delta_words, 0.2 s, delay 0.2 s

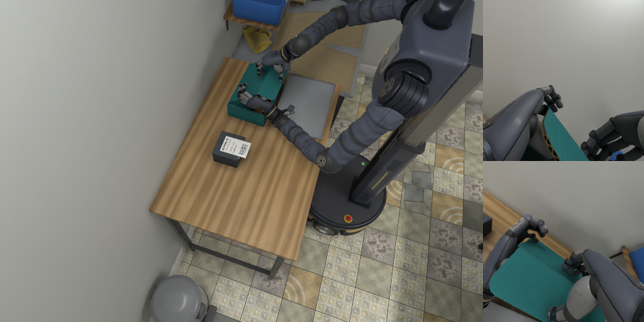R 107 1017 934, 1 100 0, -92 1 39, 72, tips 14 2 124, 21 89 125, 4 89 125, -12 90 121, -27 92 108. L 28 1012 901, -28 -33 90, 85 35 39, 82, tips 15 15 122, 23 -81 105, 5 -84 111, -13 -79 106, -32 -69 91. Base. Camera 1217, -1 89 46, 100 1 0

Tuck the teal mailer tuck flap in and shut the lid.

R left 2 down 5 away 2 tipleft 1 close 3t501503501i500500500m500499500r500500500l500500500 L left 1 up 1 tipaway 0 close 4t504496501i500500500m500500500r500499501l500500501
